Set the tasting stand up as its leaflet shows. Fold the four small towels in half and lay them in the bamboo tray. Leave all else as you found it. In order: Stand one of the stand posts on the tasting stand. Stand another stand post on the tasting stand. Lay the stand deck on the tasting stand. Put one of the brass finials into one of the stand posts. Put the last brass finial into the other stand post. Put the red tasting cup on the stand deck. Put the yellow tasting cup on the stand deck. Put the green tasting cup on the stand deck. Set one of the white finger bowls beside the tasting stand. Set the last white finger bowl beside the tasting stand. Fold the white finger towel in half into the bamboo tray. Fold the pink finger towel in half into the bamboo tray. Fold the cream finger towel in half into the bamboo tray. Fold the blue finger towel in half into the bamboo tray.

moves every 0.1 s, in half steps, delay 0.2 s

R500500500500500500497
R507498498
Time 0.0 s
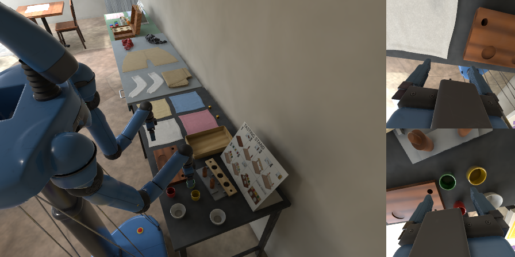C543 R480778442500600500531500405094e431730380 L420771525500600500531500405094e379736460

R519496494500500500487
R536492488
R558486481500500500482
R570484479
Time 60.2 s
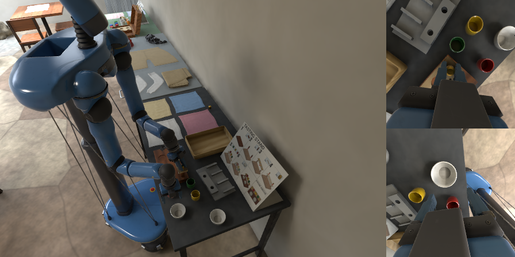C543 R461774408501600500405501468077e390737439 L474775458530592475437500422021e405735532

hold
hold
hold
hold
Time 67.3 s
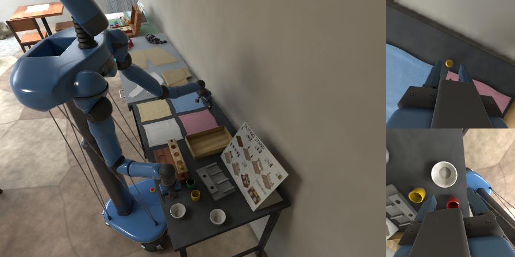C543 R461774408501600500405501468077e390737439 L522790632532592522556500417044e438719575

hold
hold
L504504501
L505510504
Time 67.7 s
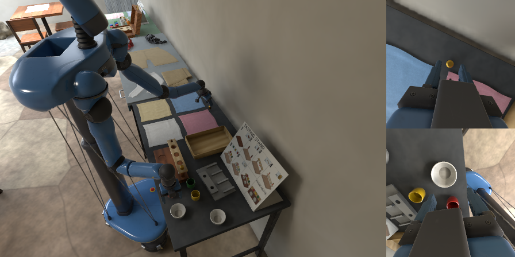C543 R461774408501600500405501468077e390737439 L522789631532592522556500417044e438719575

L507518505
L509526505
L511526506
L507526505
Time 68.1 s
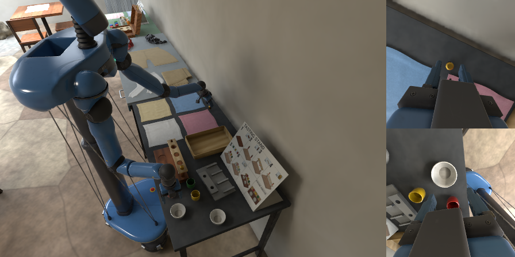C543 R461774408501600500405501468077e390737439 L523793632532592522556500417044e441717577

L503522503
L500516500
L498510499
L498508499
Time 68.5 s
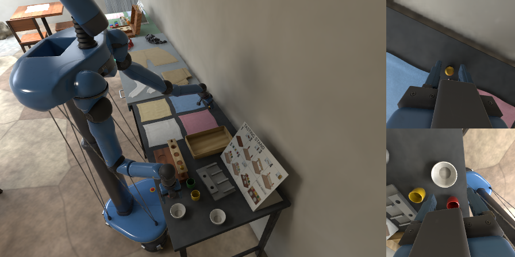C543 R461774408501600500405501468077e390737439 L524799633532592522556500417044e445713579

hold
hold
hold
L500500500500500500460
L500500500500500500460
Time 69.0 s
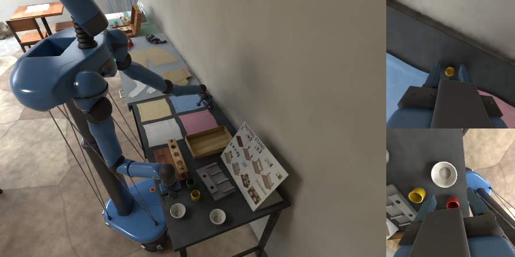C543 R461774408501600500405501468077e390737439 L524800633532592522556500417044e445712579

L500498500500500500460
hold
L500500500500500500465
hold
hold
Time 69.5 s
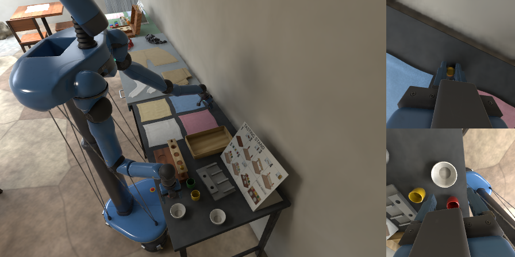C543 R461774408501600500405501468077e390737439 L524800633532592522556500417022e445712580

hold
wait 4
L498492499
L495482496
L492468493
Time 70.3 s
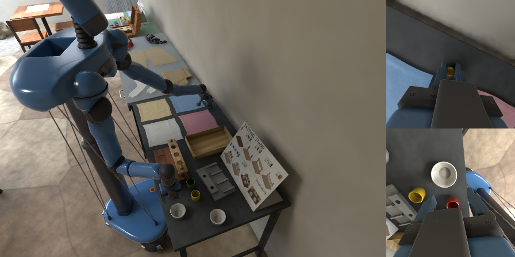C543 R461774408501600500405501468077e390737439 L524799633532592522556500417021e444713579

L487456489
L480452478500502500500
L474456465500506500500
L469462446500510500500
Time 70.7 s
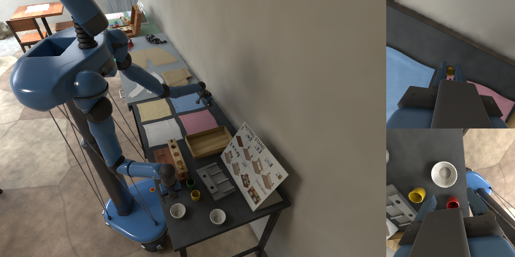C543 R461774408501600500405501468077e390737439 L521790630532592522555500417021e437720574

L464468429500514500500
L461470420500518500500
L458470417498518499500
L459470415498518499500
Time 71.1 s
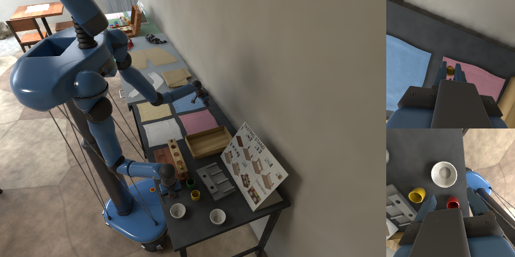C543 R461774408501600500405501468077e390737439 L513782616535592519547500412021e425729563

L459472415499518502500
L458472417499518502500
L458472417500518500500
L459472415500520500500
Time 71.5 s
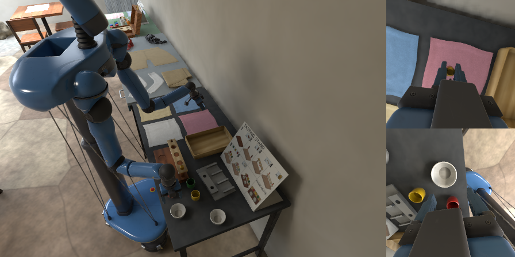C543 R461774408501600500405501468077e390737439 L504775597537592514534500406021e412734554

L458474417500520500500
L454480415498520499500
L452486414497520501500
L450492416499522502500
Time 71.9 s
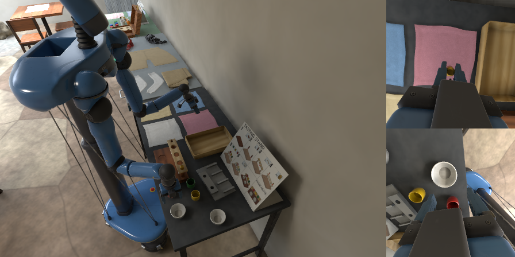C543 R461774408501600500405501468077e390737439 L494770578539592508520500402021e399736547

L450496416500524500500
L448496415498524499500
L448496415498522499500
L448496415500522500500
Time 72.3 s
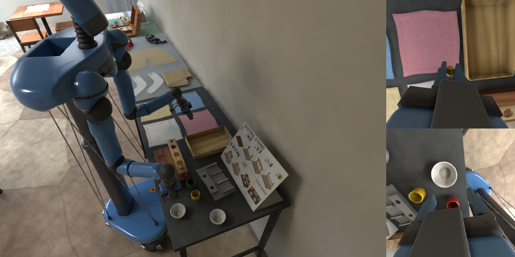C543 R461774408501600500405501468077e390737439 L483768559539592502503500400021e385736543

L448496415499524502500
L448498415497524501500
L448498415498524499500
L448496415500524500500
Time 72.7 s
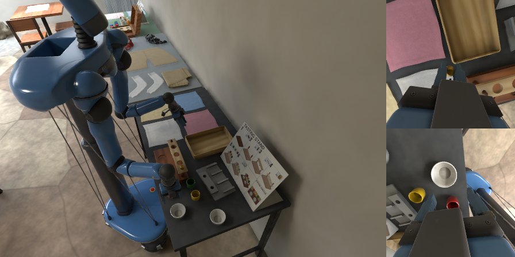C543 R461774408501600500405501468077e390737439 L471767541539592495487500401021e371734545

L448496415499522502500
L449498419497522501500
L453500425498520499500
L467506445498516499500
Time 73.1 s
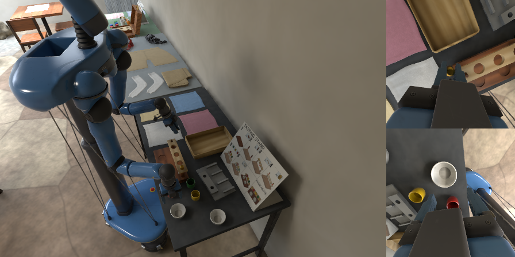C543 R461774408501600500405501468077e390737439 L460766522537592489470500405021e365731555

L481512465499510502500
L491512484499504502500
L498508495
hold
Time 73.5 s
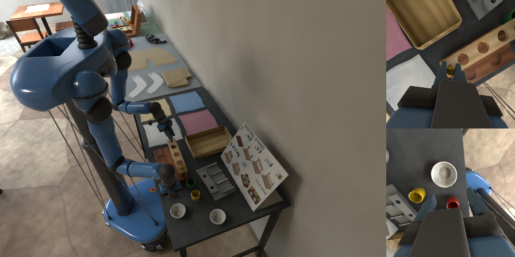C543 R461774408501600500405501468077e390737439 L455767514536592486463500407021e365731561

L500502500
hold
hold
hold
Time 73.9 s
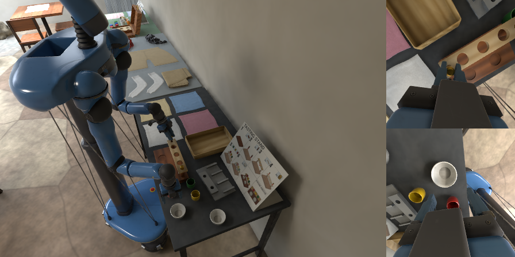C543 R461774408501600500405501468077e390737439 L454768514536592485463500407021e365731561

L500500500
L500504500
L500506500
L500508500
L500510500
L500510500
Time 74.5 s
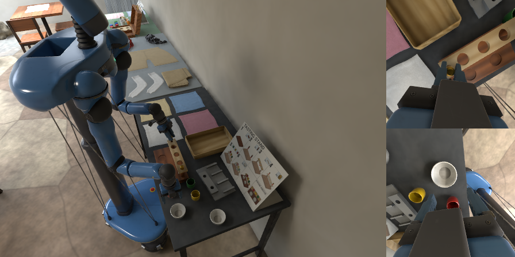C543 R461774408501600500405501468077e390737439 L455769514536592485463500407021e365730561

L500510500
L500510500
L500510500
L500510500
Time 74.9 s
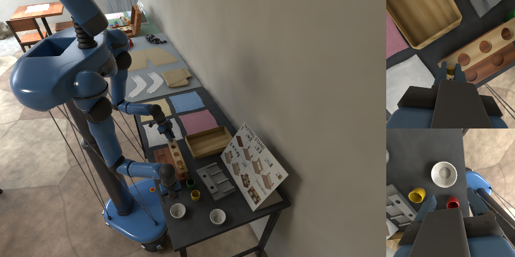C543 R461774408501600500405501468077e390737439 L455772514536592485463500407021e365730561

L500510500
L500508500
L500508500
L500508500
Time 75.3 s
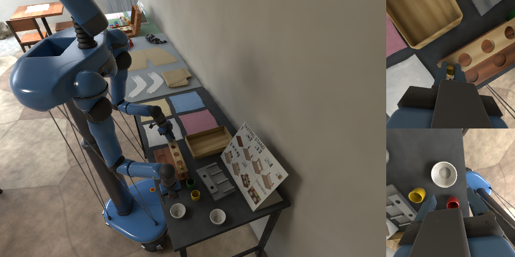C543 R461774408501600500405501468077e390737439 L455774514536592485463500407021e364730561

L498508499
L500510500
hold
hold
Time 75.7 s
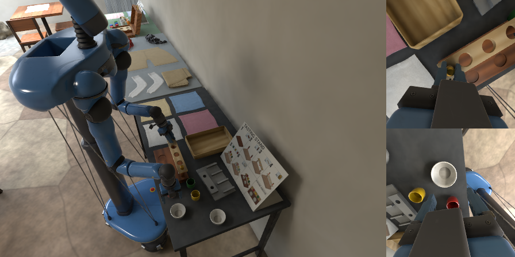C543 R461774408501600500405501468077e390736439 L455775514537592485463500407021e364730561

hold
L498508499
L500506500500500500510
L500504500499500502509
L500502500499500502523
L500500500
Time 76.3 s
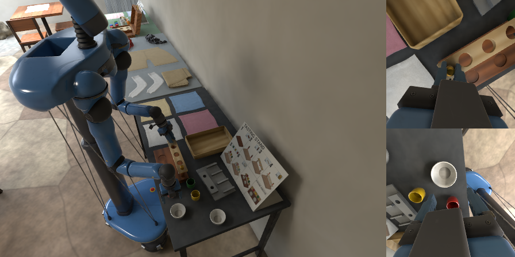C543 R461774408501600500405501468077e390737439 L455775514537592485463500407021e364730561

hold
hold
hold
hold
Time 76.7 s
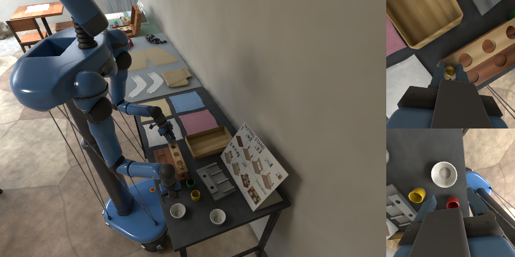C543 R461774408501600500405501468077e390737439 L455775514536592485463500407043e364730561

hold
L500494500
L500486500
L500474500
L500466500
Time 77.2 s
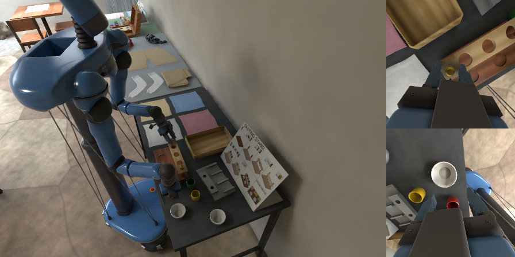C543 R461774408501600500405501468077e390737439 L455774514536592485463500407044e364730561

L500470500
L500480500
L500490500
hold
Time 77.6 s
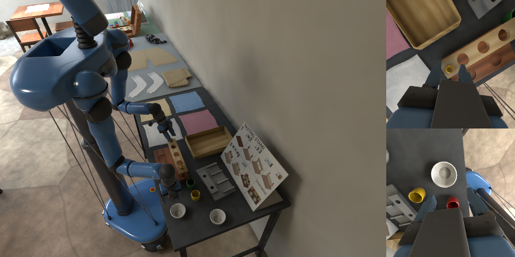C543 R461774408501600500405501468077e390737439 L455768514536592485463500407044e365731560

hold
R498502512 L496500516501498503500
R494506523 L493502536502496505503
R490510539 L489504564503490510500
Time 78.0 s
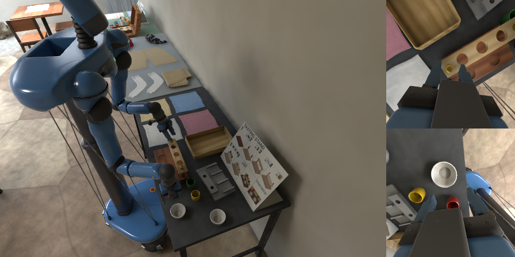C543 R461774408501600500405501468077e390736439 L455767514536592485463500407044e365731560

R485514552 L487504587502486513505
R482518560 L486504597503486514500
R484518560 L485504599503486514503
R487520553 L486504601503484516500
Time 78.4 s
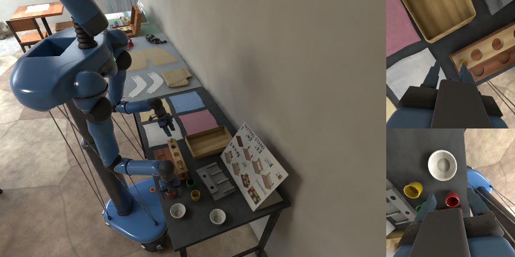C543 R459777418501600499405500468077e382736440 L452768530529595489471498404049e358729550

R491524543 L488504602505484517500
R495528526 L486506601505484517500
R498528512 L489506590505486515500
R499518504 L494502551
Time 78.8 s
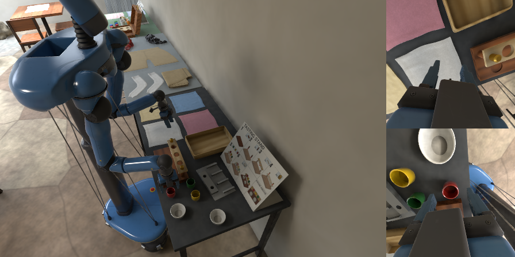C543 R456782429501600499405500468077e377735439 L449768552519598493482497402052e364731535

L498500516503498503503
hold
hold
hold
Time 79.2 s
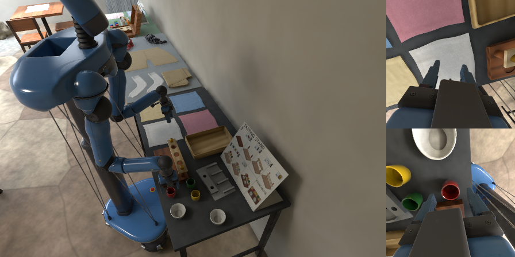C543 R456785429501600500405501468077e376735439 L448769562514599496487498401052e369732534

hold
L500500500
hold
hold
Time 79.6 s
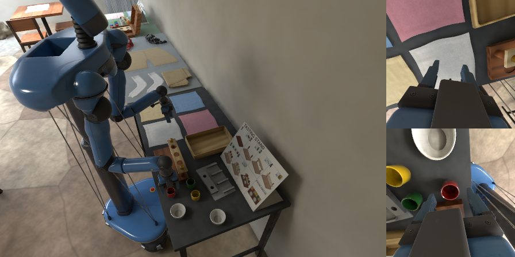C543 R456785429501600500405501468077e376735439 L448769562514599496487498401055e368732534

R500506500500500500497
R502514501
R502524501
R502534501499500502500
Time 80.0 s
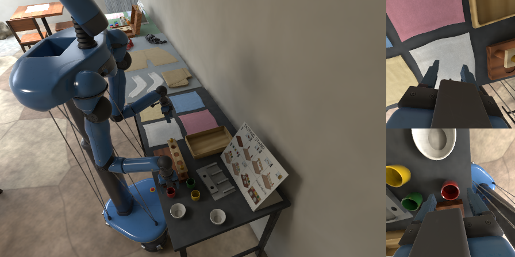C543 R456786429501600500405501468077e376735439 L447769562514599496487498401055e368732534

R500538500
R500534500500500500496
R500526500
R500518500
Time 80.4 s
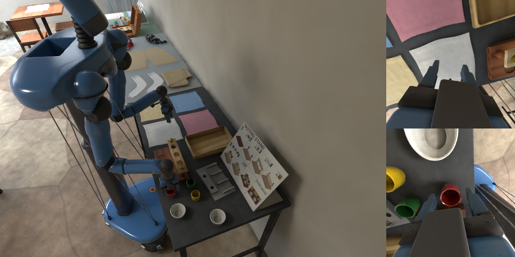C543 R456794430500600500405499468070e377735439 L448769562514599496487498401055e368732534

hold
hold
hold
R500500500500500500494
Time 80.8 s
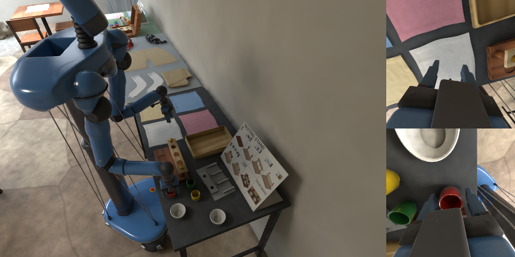C543 R456797430500600500405500468070e377735439 L447769562514599496487498401055e368732534

hold
hold
hold
R500500500500500500494
hold
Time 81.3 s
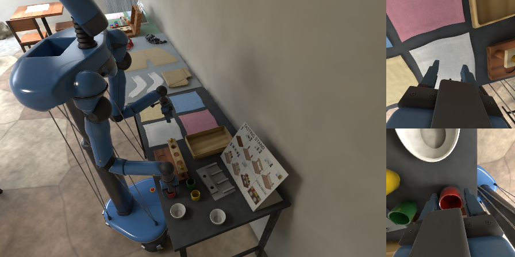C543 R456797430500600500405500468064e377735439 L447769562514599496487498401055e368732534

R500500500500500500494
hold
R500498500500500500494
hold
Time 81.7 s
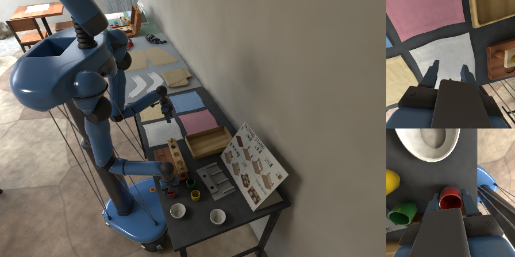C543 R456797430500600500405500468052e377735439 L447769562514599496487498401055e368732534

R500500500500500500494
hold
R500498500500500500494
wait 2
R500492500
R499482502
R499470502
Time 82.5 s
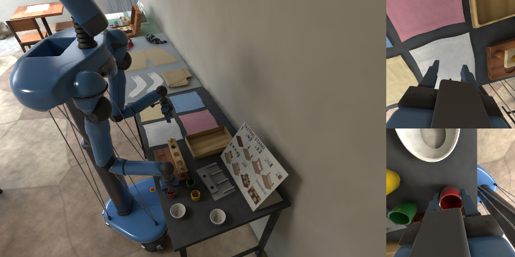C543 R456797430500600500405499468049e377735439 L447769562514599496487498401055e368732534

R498462506
R495458519
R493460538
R491464560
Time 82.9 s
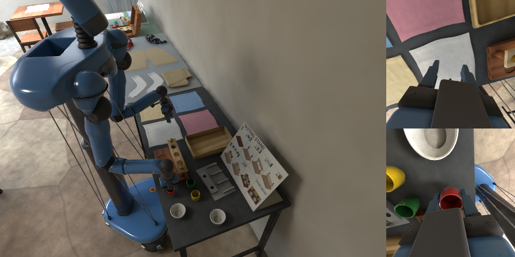C543 R456790431500600500405500468049e376735438 L448769562514599496487498401055e368732534

R488466574
R486468580
R485470582
R485472582
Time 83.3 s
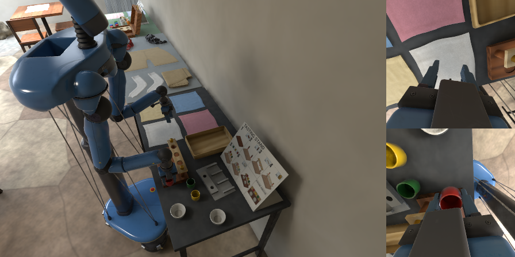C543 R453782445500600499405499468049e375734433 L447769562514599496487498401055e368732534

R483476581
R481480582
R481480582
R482480585
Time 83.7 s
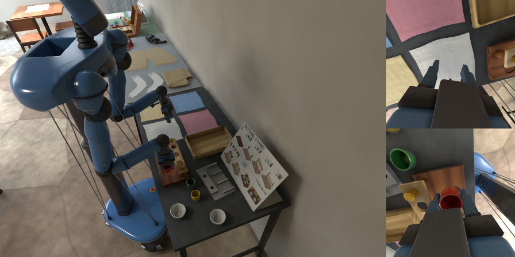C543 R449776463500600499405500468049e380735429 L447769562514599496487498401055e368732534

R482480583
R489484577
R499488572
R515492563
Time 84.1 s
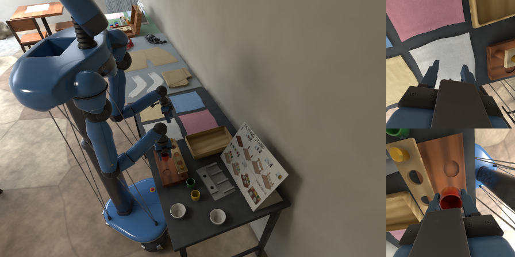C543 R445772481500600499405500468049e389736431 L447769562514599496487498401055e368732534

R529496553
R537498550
R540498547
R534500540
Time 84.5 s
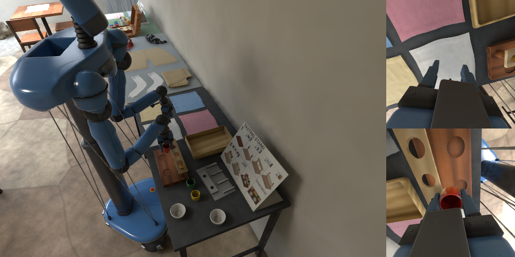C543 R449771494499600499405499468049e399736441 L447769562514599496487498401055e368732534

R527500531
R517502519
R506502507
hold
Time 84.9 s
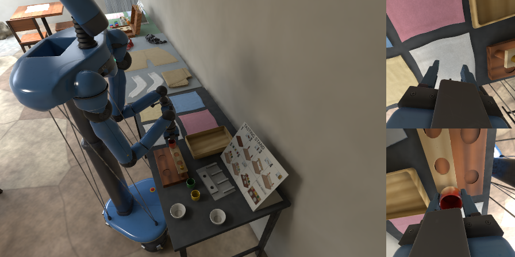C543 R456771503499600499405499468049e405736447 L448769562514599496487498401055e368732534

hold
hold
hold
hold
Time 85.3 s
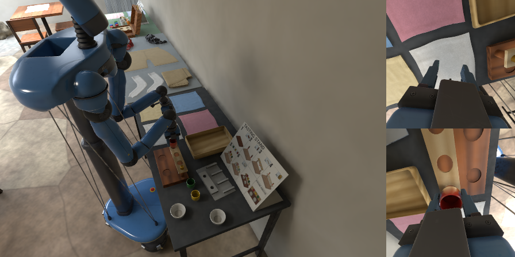C543 R457771503500600500405500468049e405736447 L447769562514599496487498401055e368732534

R500502500
R500504500
R500508500
R500512500
R500514500
